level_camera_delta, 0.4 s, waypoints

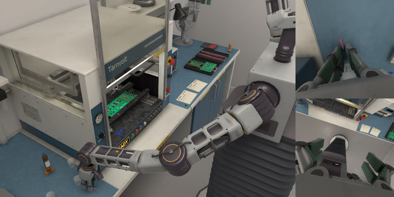R 242 376 1264, 0 100 0, 54 0 84, 112. L -293 1095 826, -13 99 4, -30 0 -95, 16. Camera 1117, 0 58 82, 100 1 0

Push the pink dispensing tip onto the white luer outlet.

R499500500500500500500 L500505500500499501485
